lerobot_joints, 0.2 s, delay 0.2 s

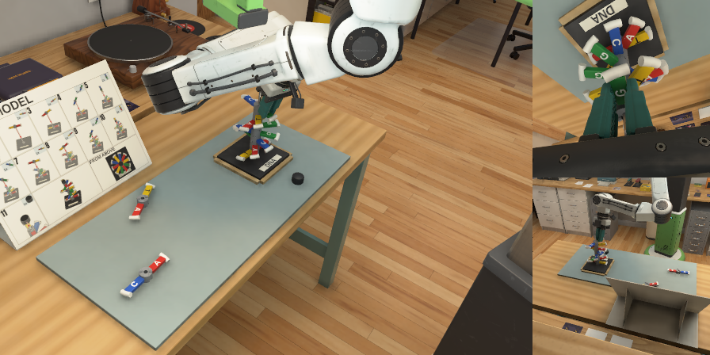R joints -45 63 101 123 -42 -93 -79, 696 -126 974, 34 1 -94, -2 100 0, 15. Torso joints 563. Base. Camera -176 612 1683, 58 -51 -63, -59 -80 10
{"j1.pos": -44.6, "j2.pos": 62.9, "j3.pos": 101.1, "j4.pos": 123.4, "j5.pos": -41.8, "j6.pos": -92.8, "j7.pos": -79.2, "grip.pos": 16, "t1.pos": 563.2, "forward.pos": 0.0, "left.pos": 0.0, "turn_left.pos": 0.0}

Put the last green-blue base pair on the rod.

{"j1.pos": -44.6, "j2.pos": 62.9, "j3.pos": 101.1, "j4.pos": 123.3, "j5.pos": -41.8, "j6.pos": -92.7, "j7.pos": -79.1, "grip.pos": 36, "t1.pos": 563.2, "forward.pos": 0.3, "left.pos": -0.1, "turn_left.pos": 0.0}
